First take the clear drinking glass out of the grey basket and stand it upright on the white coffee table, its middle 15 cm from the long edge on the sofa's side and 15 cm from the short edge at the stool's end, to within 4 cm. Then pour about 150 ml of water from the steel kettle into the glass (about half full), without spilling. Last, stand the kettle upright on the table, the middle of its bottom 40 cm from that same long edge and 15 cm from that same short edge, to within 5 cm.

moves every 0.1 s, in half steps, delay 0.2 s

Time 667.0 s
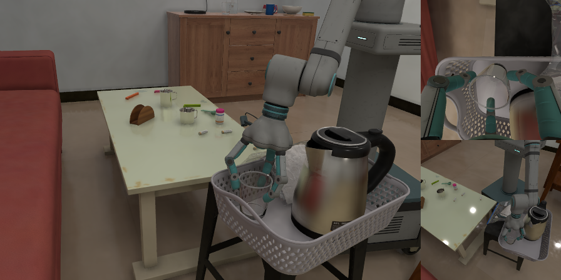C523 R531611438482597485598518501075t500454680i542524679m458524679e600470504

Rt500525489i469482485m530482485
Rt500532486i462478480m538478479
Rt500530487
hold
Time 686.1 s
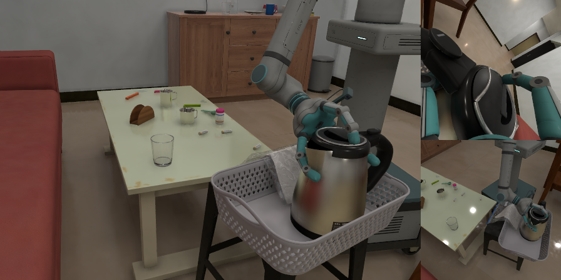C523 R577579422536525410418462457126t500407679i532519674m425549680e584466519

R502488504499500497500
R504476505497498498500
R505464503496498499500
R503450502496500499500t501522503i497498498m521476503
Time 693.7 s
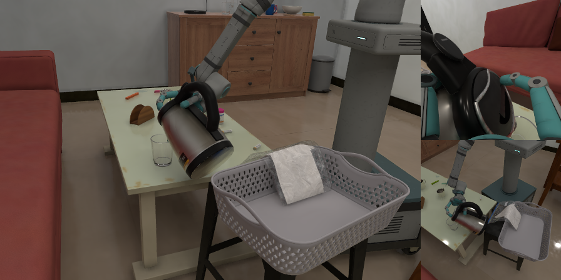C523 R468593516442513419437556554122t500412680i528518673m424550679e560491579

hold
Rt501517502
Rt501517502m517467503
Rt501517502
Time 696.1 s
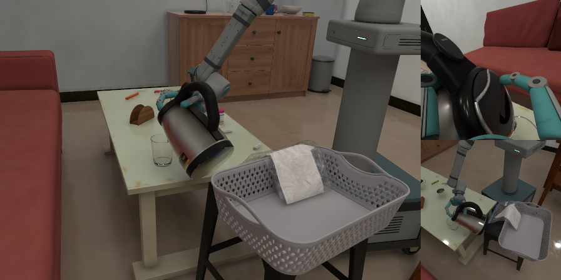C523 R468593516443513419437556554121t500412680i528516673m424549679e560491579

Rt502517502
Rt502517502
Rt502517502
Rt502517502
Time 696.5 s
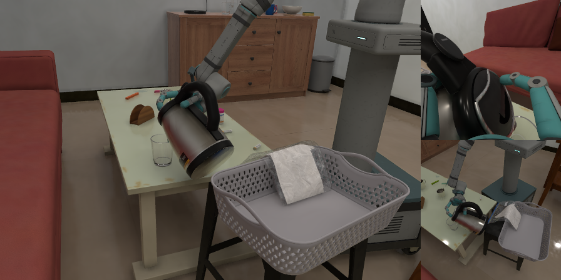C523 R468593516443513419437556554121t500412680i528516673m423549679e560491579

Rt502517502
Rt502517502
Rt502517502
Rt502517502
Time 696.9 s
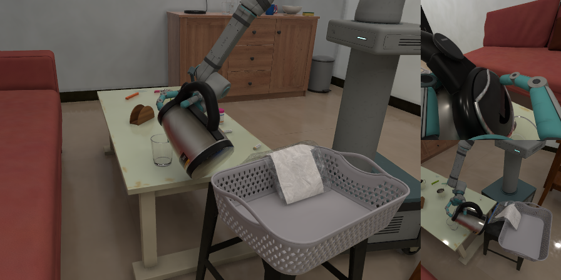C523 R468593516443513419437556554121t500411680i528516673m423549679e560491579

Rt502517502
Rt502517502
Rt502517502
Rt502517502
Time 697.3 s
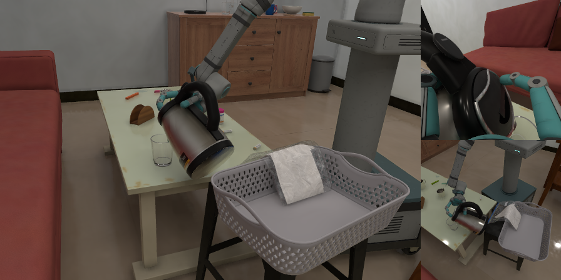C523 R468593516443513419437556554121t500411680i528516673m423549679e560491579

Rt502517502
Rt502517502
Rt502517503
Rt502517503
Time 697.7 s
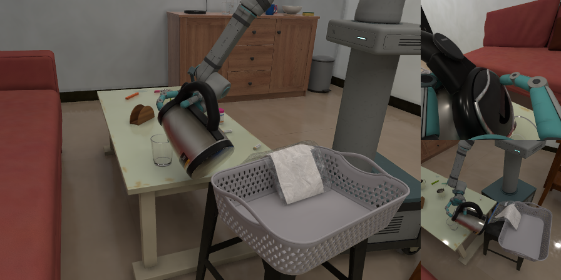C523 R468593516443513419437556554121t500411680i528516673m423549679e560491579

Rt502517502
Rt502517502
Rt502517502
Rt502517502
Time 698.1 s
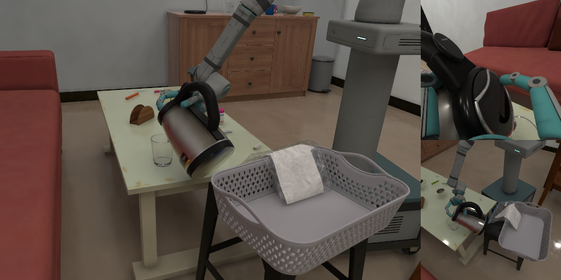C523 R468593516443513419437556554122t500411680i528516673m423549679e560491579

Rt502517502
Rt502517502
Rt502517502
Rt502517502
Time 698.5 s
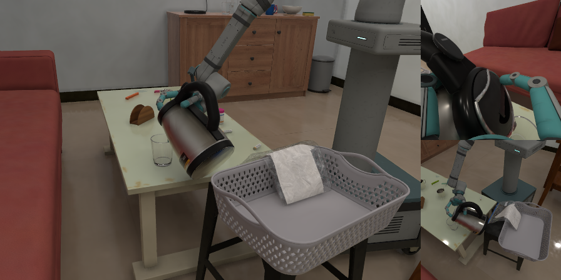C523 R468593516443513419437556554122t500411680i528516673m423549679e560491579

Rt502517502
Rt502517502
Rt502517502
Rt502517502
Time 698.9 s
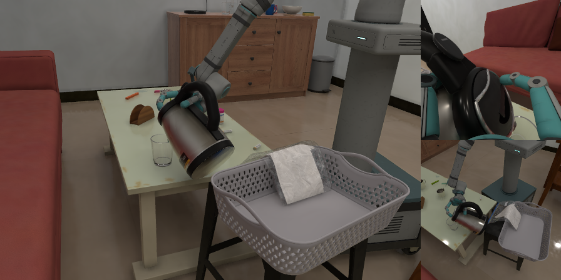C523 R468593516443513419437556554122t500411680i528516673m423549679e560491579

Rt502517502
Rt502517502
Rt502517502
Rt502517502
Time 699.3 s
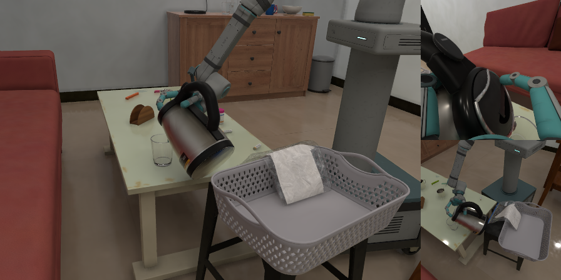C523 R468593516443513419437556554122t500411680i528516673m423549679e560491579

Rt502517502
Rt502516502
Rt502516502
Rt502517503
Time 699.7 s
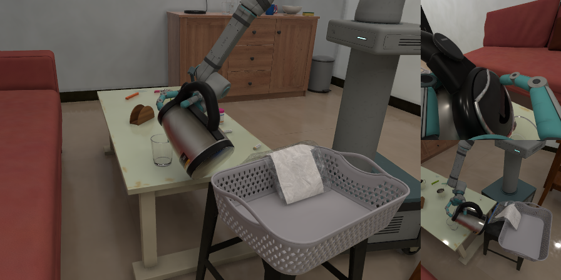C523 R468593516443513419437556554122t500411680i528516673m423549679e560491579

Rt502517503
Rt502517502
Rt502517502
Rt502517502
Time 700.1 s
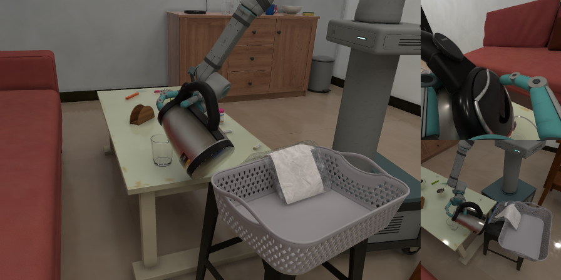C523 R468593516442513419437555554122t500411680i528516673m423548679e560491579

Rt502517502
Rt502517502
Rt502516502
Rt502516502
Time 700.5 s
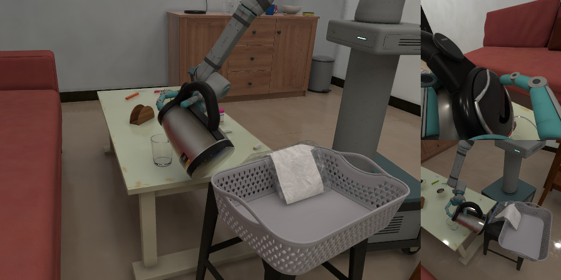C523 R468593516443513419437555554122t500411680i528516673m423548679e560491579

Rt502516502
Rt502517502
Rt502517502
Rt502517502
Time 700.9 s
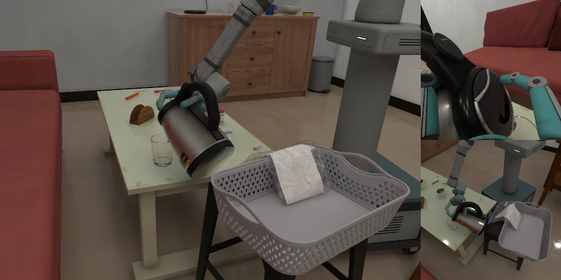C523 R468593516443513419437555554122t500411680i528516673m423548679e560491579

Rt502516503
Rt502516503
Rt502516502
Rt502517502
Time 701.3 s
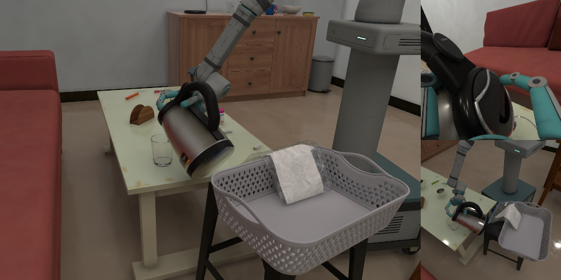C523 R468593516443513419437555554122t500411680i528516673m423548679e560491579

R500496500492500487500t502517502m516469504
R502498501488500482500t502517502
R501502503486500481500t502516502
R497508505486500481500t502516502m518468503
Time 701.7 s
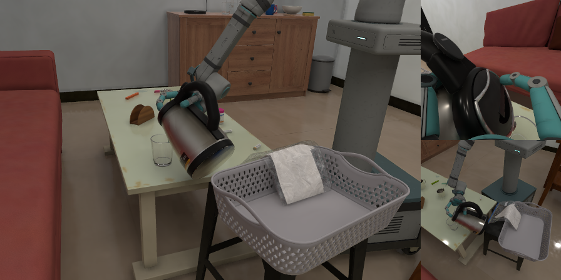C523 R468593516443513419438557553122t500411680i528516673m422549679e560491579

R496508507486500481500t502516502
R493504507486500481500t502516502
R493500507486500481500t502516502
R496496507486502481500t502516502
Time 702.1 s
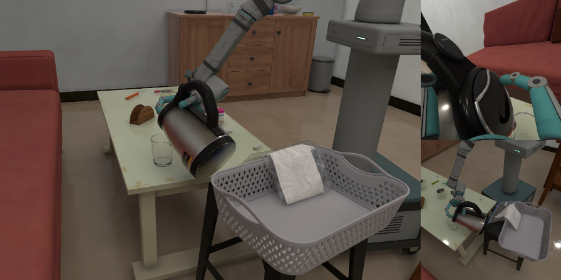C523 R468595517444512418442565549122t500411680i528516673m422549679e561496580

R496492507487502484500t500533499i488493496m538474498
R494492506488500485500
R497494505489500483500t500532498i488494496m537472498
R497492505488500485500t500530497i485492494m532466498
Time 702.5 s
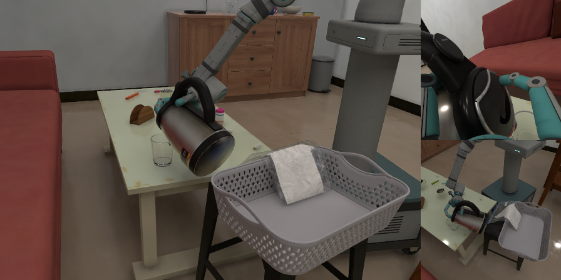C523 R466596518444510418446571545116t500416680i527515673m429553678e561498581

R497492505490500486500
R498494503492500487500t500530498i483491493m530465499
hold
R500494500493500488500
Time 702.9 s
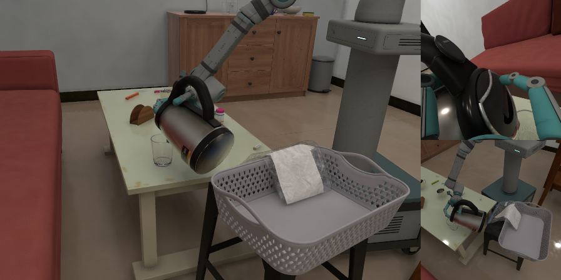C523 R466595519445509417449574543111t500420678i527515674m435556676e561500582

hold
hold
R500494500
R500494500493500488500
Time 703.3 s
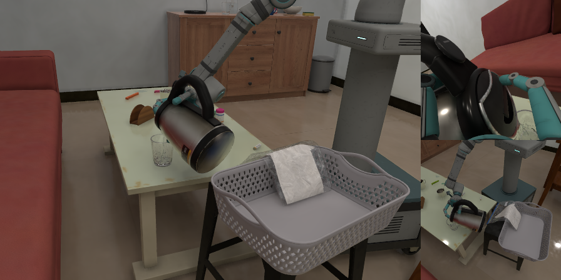C523 R465595519445509417450575542110t500421678i527515675m435556676e561500582

hold
hold
R500494500494500491500
hold
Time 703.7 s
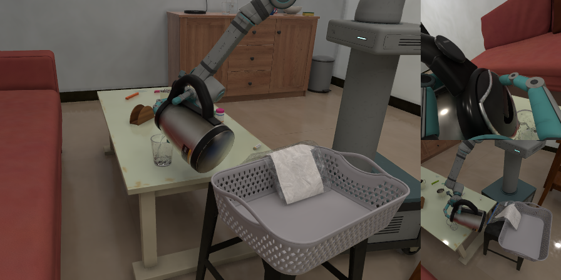C523 R465595519445509417450576542110t500421678i527515675m435556676e561500582

hold
hold
hold
hold
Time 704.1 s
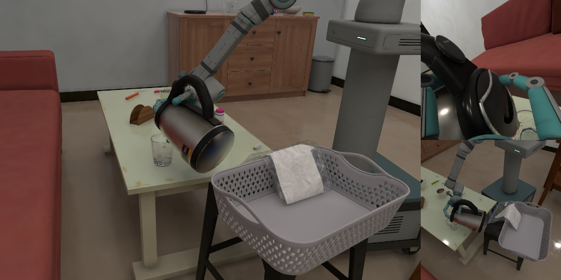C523 R465595519445509417450576542110t500421678i527515675m435556676e562500582

hold
hold
hold
R499494502493500488500
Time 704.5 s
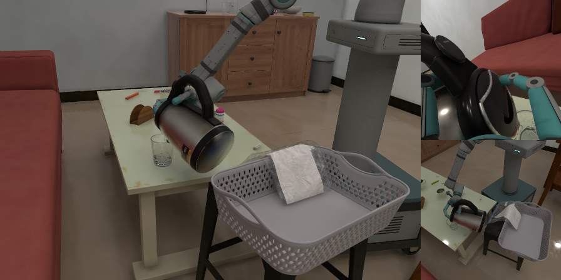C523 R465595519445509417450576542110t500421678i527515675m435556676e562500582

R498494503492500487500
R498494503492500487500
R499494502492500487500
R499494502
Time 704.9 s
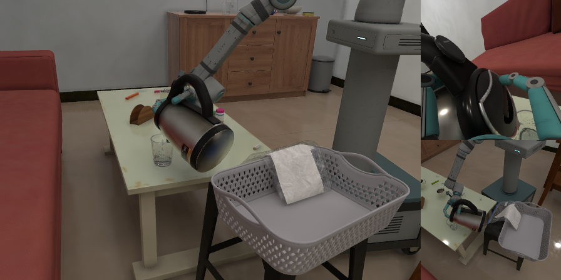C523 R465595519445508417451577541110t500421678i527515675m435556676e562501582

R499494502493500488500
hold
hold
hold
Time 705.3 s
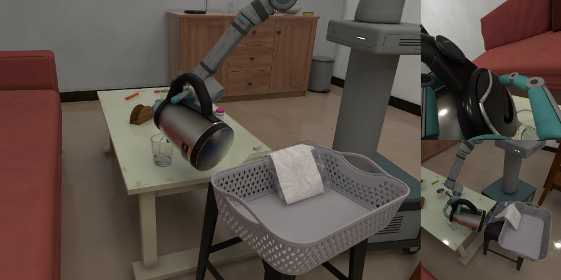C523 R464595520445508417452578539110t500421678i527515675m435556676e562501582

hold
hold
hold
hold
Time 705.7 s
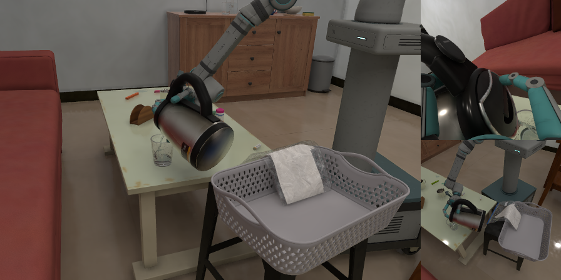C523 R464595520445508417452578539110t500421678i527515675m435556676e562501582

hold
hold
hold
hold
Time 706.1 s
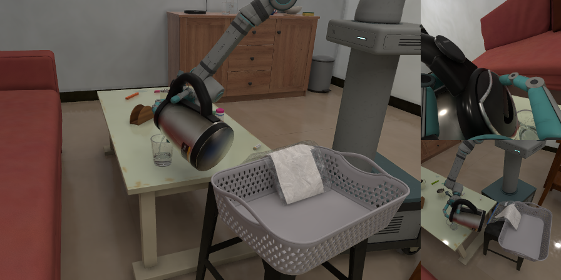C523 R464595520445508417452578539110t500421678i527515675m435556676e562501582

R501494503493500488500
R498494503492500487500
R498494503492500487500
R498494503492500487500
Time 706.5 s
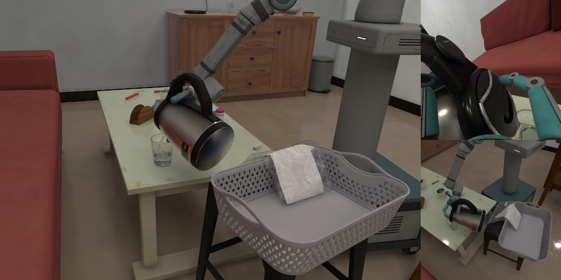C523 R464595520445508417453579539110t500421678i527515675m435556676e562501582

hold
hold
hold
hold
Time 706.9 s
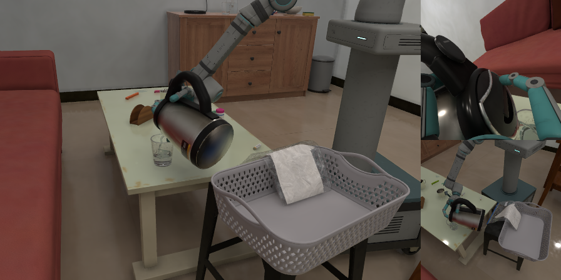C523 R464595520445508417454581537110t500421678i527515675m435556676e562502582

hold
hold
hold
hold
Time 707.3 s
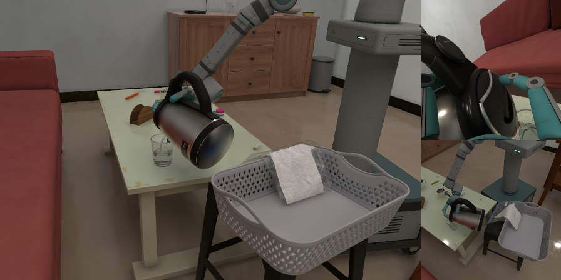C523 R464595520445508417454581538110t500421678i527515675m435556676e562502582

hold
hold
hold
hold
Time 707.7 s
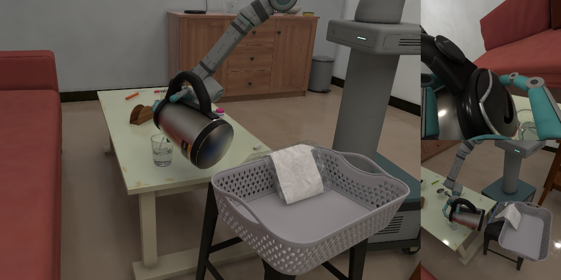C523 R464595520445508417454581538110t500421678i527515675m435556676e562502582

R500496500492500490500
hold
hold
R499492502
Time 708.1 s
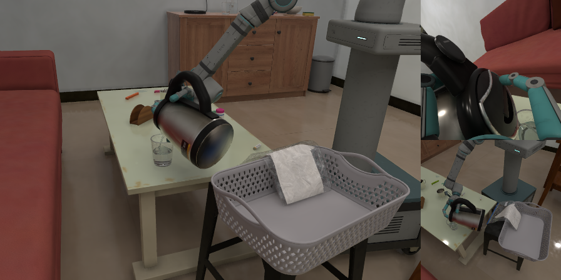C523 R464595520445507417454581537110t500421678i527515675m435556676e562503582

hold
hold
hold
hold
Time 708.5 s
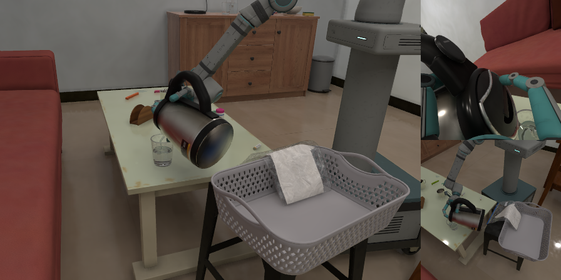C523 R464595521445507417454581537110t500421678i527515675m435556676e562503583

hold
hold
hold
hold
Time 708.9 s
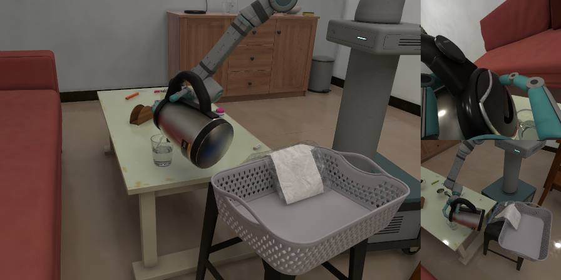C523 R464595521445507417454581537110t500421678i527515675m435556676e562503583

hold
R501496498498500492500
R504496498499500494500
R506494494501500498500
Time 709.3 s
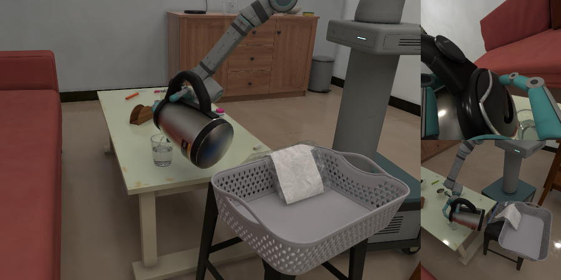C523 R464595521445507417454581537110t500421678i527515675m435556676e562503583

R510496492504500501500
R509496489506500502500
R512498489508500503500
R511498491508500503500
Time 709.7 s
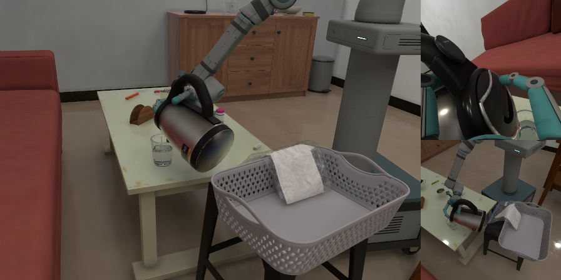C523 R465595519445509417450576542110t500421678i527515675m435556676e562500582

R509498494504500501500
R505496496501500498500
R502496497
R501496498496498492500
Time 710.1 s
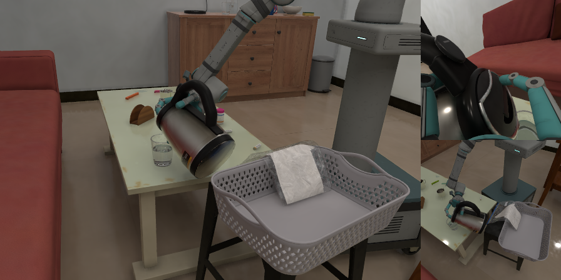C523 R467596517444511418444567548110t500421678i527515675m435556676e561497580

hold
hold
hold
hold
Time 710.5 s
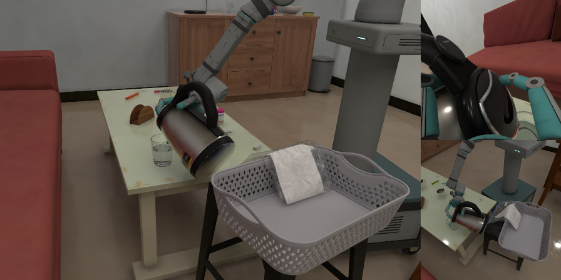C523 R467596517444511418443566548110t500421678i527515675m435556676e561498580

hold
hold
hold
hold
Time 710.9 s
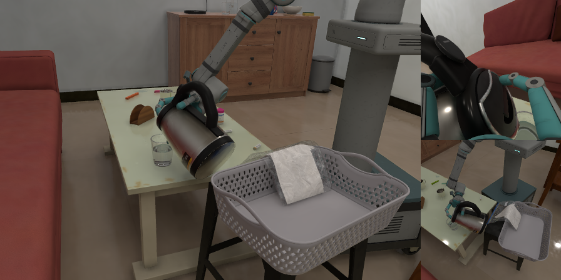C523 R467596517444511418443566548110t500421678i527515675m435556676e561498580

hold
hold
hold
hold
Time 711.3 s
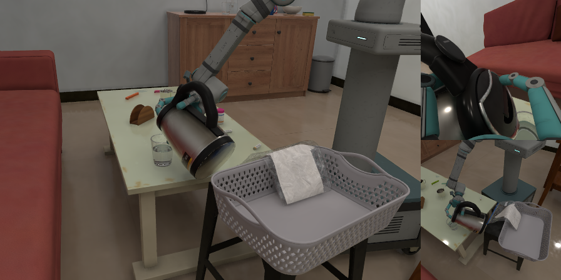C523 R467596517444511418443566548110t500421678i527515675m435556676e561498580

hold
hold
hold
hold
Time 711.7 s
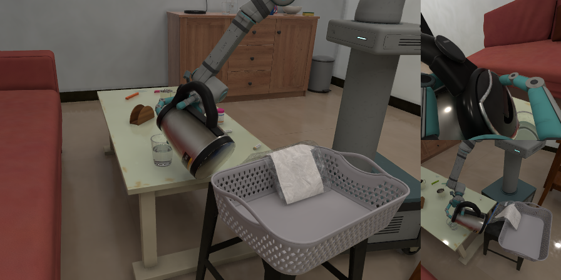C523 R467596517444511418443566548110t500421678i527515675m435556676e561498580

hold
hold
hold
hold
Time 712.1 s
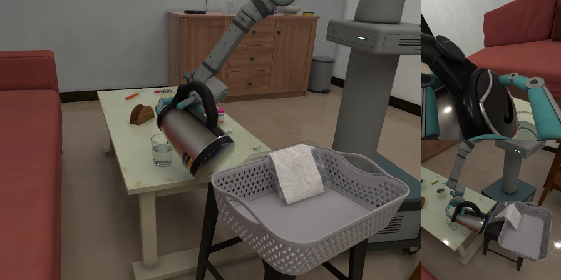C523 R467596517444511418443566548110t500421678i527515675m435556676e561498580

hold
hold
hold
R503490499499502494500
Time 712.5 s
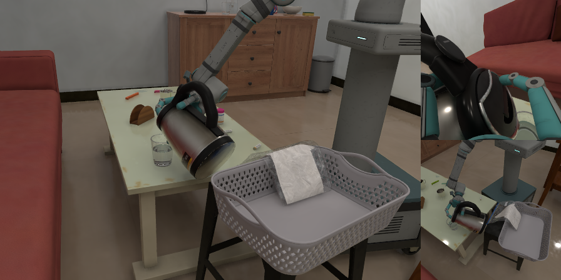C523 R467596517444511418443566548110t500421678i527515675m435556676e561498580

R504484498501502496500
R505476496501500498500
R508470496503498499500
R513460499506498502500
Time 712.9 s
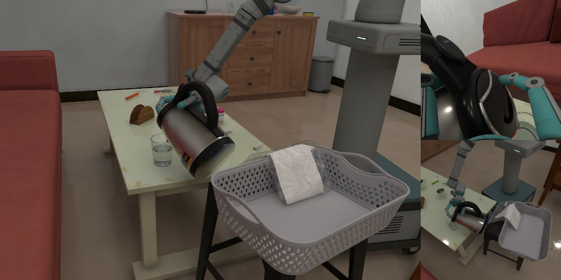C523 R468595517443512419442564550110t500421678i527515675m435556676e561495580

R518452505508500505500
R524450511512500508500
R528452516513498509500
R530456524514498512500
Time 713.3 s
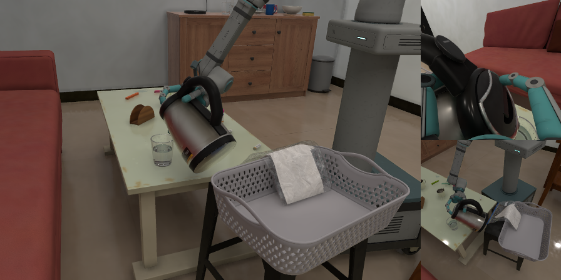C523 R471586517442514420436552556110t500421678i527515675m435556676e560484580

R535462530517498514500
R538470532519498515500e501450520
R539476535518498517500t500530498i484491492m531464499e503460521
R541484539518498517500e506468523
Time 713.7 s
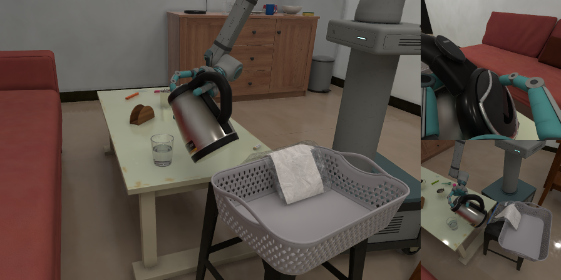C523 R478578523439518422429532563110t500421678i526515675m435555676e561470583

R541484539520498518500
R540486538522500517500
R541488536522500517500
R540490538520498518500
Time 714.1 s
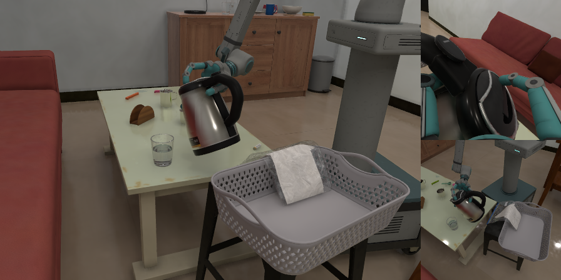C523 R487576532436520426425506566110t500420678i526515674m434554676e562461588

R540492538520498518500
R543492540520500518500
R547494541519500515500
R548500539516500513500
